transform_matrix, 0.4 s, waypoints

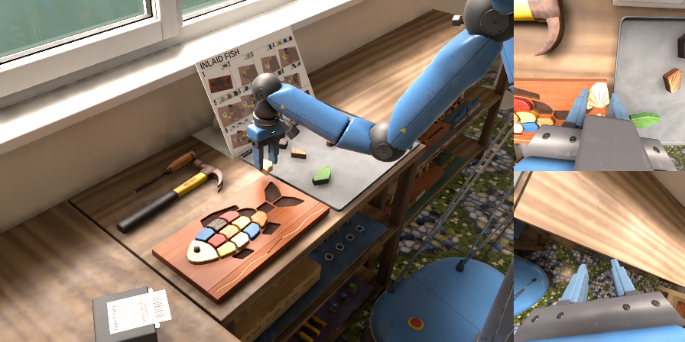R 442 -292 200, 47 -10 -88, 64 -65 42, 42. L 469 462 75, 0 -1 -100, 5 -100 1, 40. Base. Camera -441 1143 876, 66 -47 -59, -58 -82 1
right matrix: 0.608 0.637 0.474 0.442 0.755 -0.649 -0.097 -0.292 0.246 0.417 -0.875 0.200; gripper: 0.042
left matrix: 0.999 0.052 0.000 0.469 0.052 -0.999 -0.011 0.462 -0.001 0.011 -1.000 0.075; gripper: 0.040
base: 0.000 0.000 0.000

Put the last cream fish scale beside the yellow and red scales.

left matrix: 0.875 -0.484 -0.006 0.440 -0.484 -0.875 -0.001 0.502 -0.005 0.003 -1.000 0.076; gripper: 0.034
